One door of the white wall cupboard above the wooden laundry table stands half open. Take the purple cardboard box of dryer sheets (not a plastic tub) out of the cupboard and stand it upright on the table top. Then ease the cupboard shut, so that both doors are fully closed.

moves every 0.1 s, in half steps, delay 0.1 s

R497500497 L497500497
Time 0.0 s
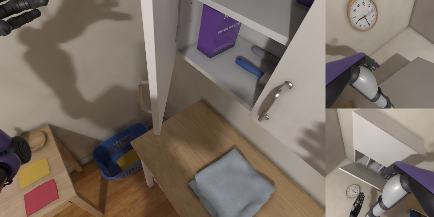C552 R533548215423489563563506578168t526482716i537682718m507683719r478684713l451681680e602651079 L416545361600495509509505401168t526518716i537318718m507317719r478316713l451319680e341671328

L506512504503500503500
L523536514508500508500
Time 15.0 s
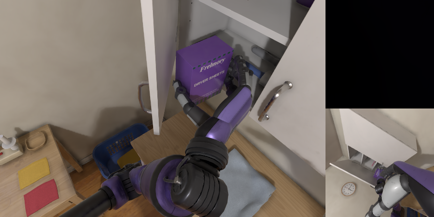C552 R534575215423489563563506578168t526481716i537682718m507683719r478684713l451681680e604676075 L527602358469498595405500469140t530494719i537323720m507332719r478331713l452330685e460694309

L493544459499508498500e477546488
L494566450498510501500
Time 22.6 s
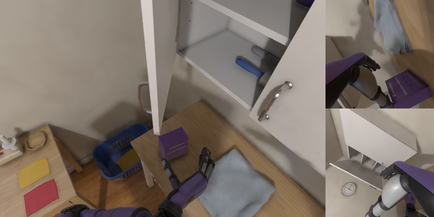C552 R534576215423489563563506578168t526481716i537682718m507683719r478684713l451681680e604676075 L519715343490526596401501489163t527514717i537328721m507322720r478321713l451322682e389750282

L448404561471510482500
L440408563472510481500
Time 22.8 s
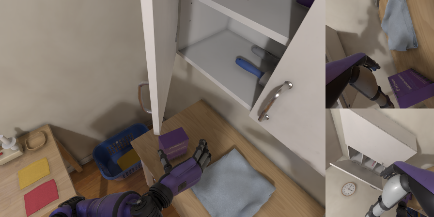C552 R534576215423489563563506578168t526481716i537682718m507683719r478684713l451681680e604676075 L515706349498539592400505496163t527514717i537328721m507322720r478321713l451322682e388746290

L435410562474512481500
L432412560476512480500
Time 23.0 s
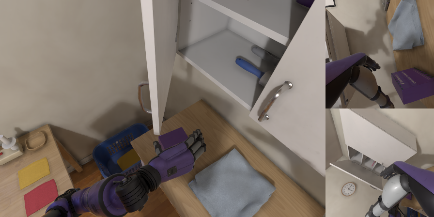C552 R534576215423489563563506578168t526481716i537682718m507683719r478684713l451681680e604676075 L510697355506549587401511501163t527514717i537328721m507322720r478321713l451322682e384741297

L427414557478510479500
L422416551478510479500
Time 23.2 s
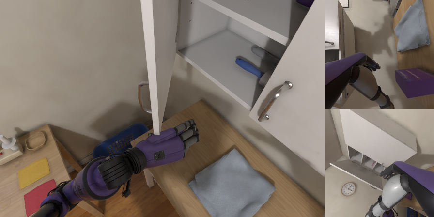C552 R533576215423489563563506578168t526481716i537682718m507683719r478684713l451681680e604676075 L503688361516556581402518507163t527514717i537328721m507322720r478321713l451322682e378736304

L419418545480510478500e466478523
L417418540482510477500e477486512
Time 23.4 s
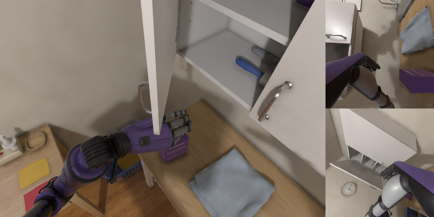C552 R534576215423489563563506578168t526481716i537682718m507683719r478684713l451681680e604676075 L496679365527561574404526513163t527514717i537328721m507322720r478321713l451322682e371732308

L415422534483510477500e482488510
L415420530486510478500e491490510
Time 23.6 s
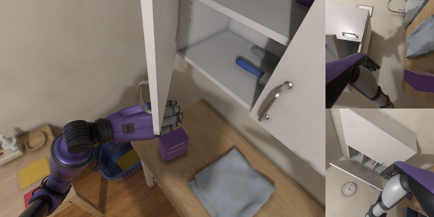C552 R533576215423489563562506578168t526481716i537682718m507683719r478684713l451681680e604676075 L488670368538563567409536518163t527514717i537328721m507322720r478321713l451322682e365731309

L417420525484510478500e502488514
L423418522484510478500e510484519
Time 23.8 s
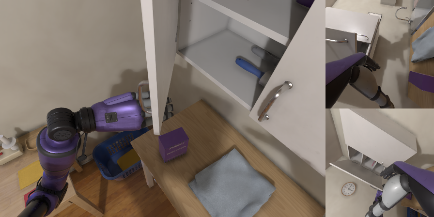C552 R533576215423489563562506578168t526481716i537682718m507683719r478684713l451681680e604676075 L479661370549562561414546522163t527514717i537328721m507322720r478321713l451322682e362731308

L427416518486512478500e515480526
L435416515486512478500e520478531
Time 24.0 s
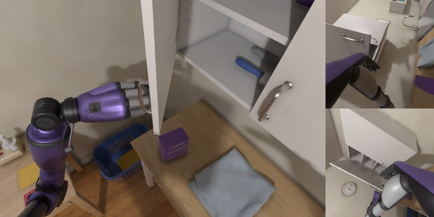C552 R533575215423489563562506578168t526481716i537682718m507683719r478684713l451681680e604676075 L472652372560559554421556526163t527514717i537328721m507322720r478321713l451322682e363730309

L441414510485514476500e524476535
L458416503488516477500e529476533
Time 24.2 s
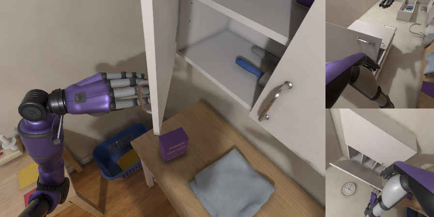C552 R533576215423489563563506578168t526481716i537682718m507683719r478684713l451681680e604676075 L466643372569555546430565528163t527514717i537328721m507322720r478321713l451322682e365729310

L480422493491514478500e536478528
L509442485493508483500
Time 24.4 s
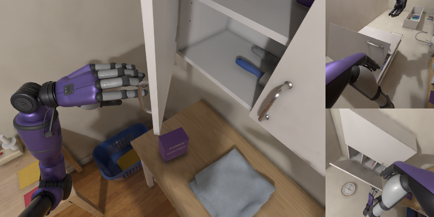C552 R533575215423489563563506578168t526481716i537682718m507683719r478684713l451681680e604676075 L462634372578549538439573531163t527514717i537328721m507322720r478321713l451322682e368727313

L536474478495502493500
L538494482
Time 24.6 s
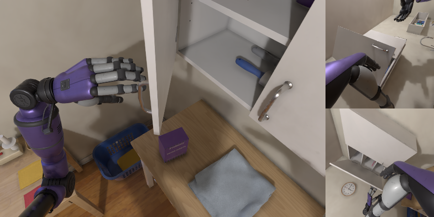C552 R533576215423489563563506578168t526481716i537682718m507683719r478684713l451681680e604676075 L465628370582546534444577531163t527514717i537328721m507322720r478321713l451322682e371726315

L518498490
hold
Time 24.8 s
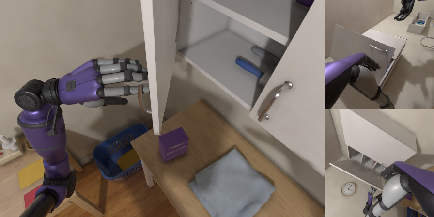C552 R534576215423489563563506578168t526481716i537682718m507683719r478684713l451681680e604676075 L469629368581548534442576530163t527514717i537328721m507322720r478321713l451322682e372725316

hold
hold
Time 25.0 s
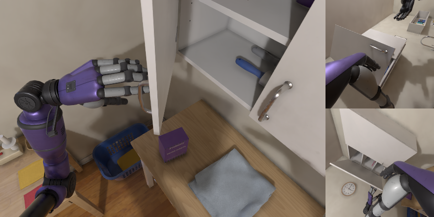C552 R533576215423489563562506578168t526481716i537682718m507683719r478684713l451681680e604676075 L469628368581547535443576530163t527514717i537328721m507322720r478321713l451322682e372726315

hold
hold
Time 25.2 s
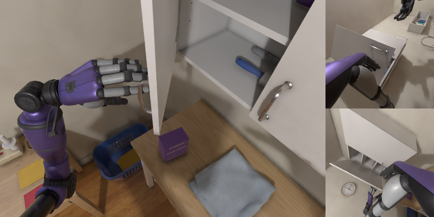C552 R534576215423489563563506578168t526481716i537682718m507683719r478684713l451681680e604676075 L469629368581547535443577530163t527514717i537328721m507322720r478321713l451322682e373726315

L497498499
hold
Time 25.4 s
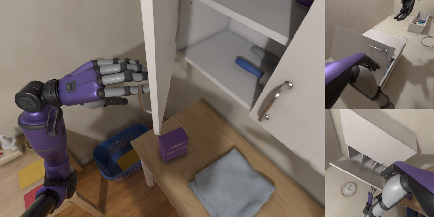C552 R533576215423489563562506578168t526481716i537682718m507683719r478684713l451681680e604676075 L469629368581547535443577530163t527514717i537328721m507322720r478321713l451322682e373726315

L498498501
hold
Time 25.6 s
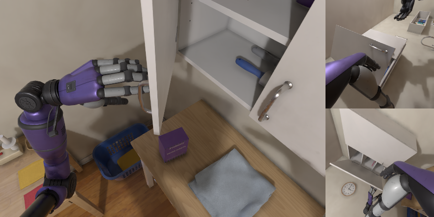C552 R533575215423489563563506578168t526481716i537682718m507683719r478684713l451681680e604676075 L469629368581547535443577530163t527514717i537328721m507322720r478321713l451322682e373726315

hold
L508498492
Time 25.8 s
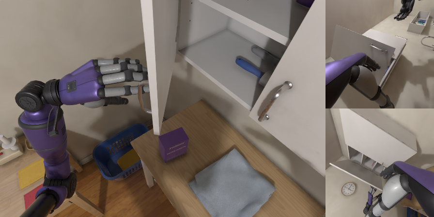C552 R534576215423489563563506578168t526481716i537682718m507683719r478684713l451681680e604676075 L469629368581547535443577530163t527514717i537328721m507322720r478321713l451322682e373726315

L521498489
L529498487
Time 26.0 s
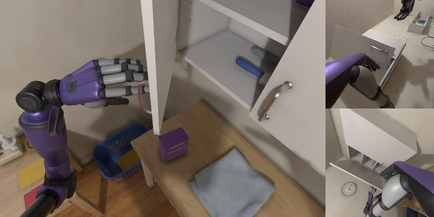C552 R533575215423489563562506578168t526481716i537682718m507683719r478684713l451681680e604676075 L471629368581547535443577530163t527514717i537328721m507322720r478321713l451322682e373726315

L530496489
L528496490
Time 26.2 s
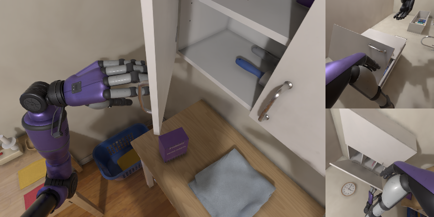C552 R534576215423489563563506578168t526481716i537682718m507683719r478684713l451681680e604676075 L474629367581547535443576530163t527514717i537328721m507322720r478321713l451322682e374726315

L528498490
L535500490i500490497e534504498
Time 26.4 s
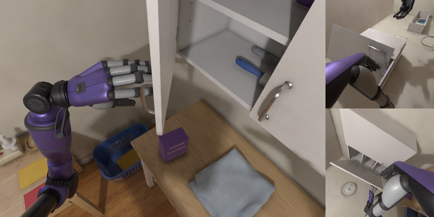C552 R533575215423489563562506578168t526481716i537682718m507683719r478684713l451681680e604676075 L478628366581547535443576530163t527514717i536328721m507322720r478321713l451322682e375726316

L539498490i501488496
L543498493
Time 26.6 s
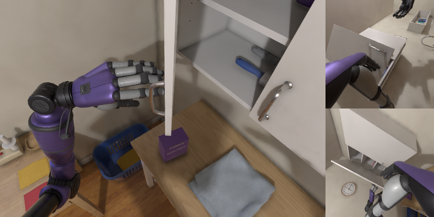C552 R533576215423489563563506578168t526481716i537682718m507683719r478684713l451681680e604676075 L482629365581547535443576530164t527514718i536325721m507322720r478321713l451322682e377726316

L541496495i500496499
L540496498i500499500
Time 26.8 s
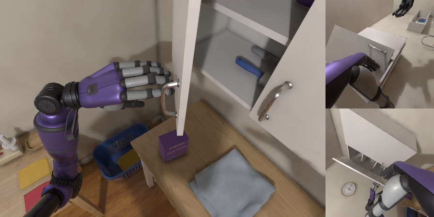C552 R534576215423489563563506578168t526481716i537682718m507683719r478684713l451681680e604676075 L487629364581548535442576530166t527514717i537322720m507322720r478321713l451322682e379726316

L543498499
L544498501
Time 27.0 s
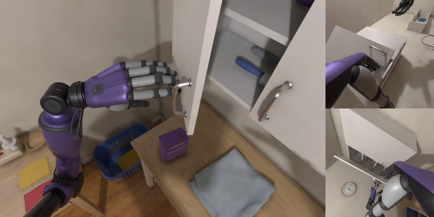C552 R533575215423489563563506578168t526481716i537682718m507683719r478684713l451681680e604676075 L492629364581548535442576530166t527514717i537321719m507322720r478321713l451322682e381725317

L543496503i500498499e543500499
L539496505i500499499e543500499
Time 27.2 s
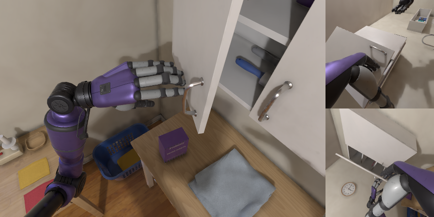C552 R533576215423489563563506578168t526481716i537682718m507683719r478684713l451681680e604676075 L498629365581548535442576530165t527514717i537323720m507323720r478321713l451322682e384724318

L537498506e539500499
L534498507e537500499
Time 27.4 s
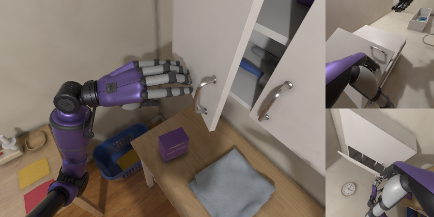C552 R534576215423489563563506578168t526481716i537682718m507683719r478684713l451681680e604676075 L502628365581548535442576530163t527514717i536328721m507323720r478321713l451322682e387724318

L530496509
L527496508
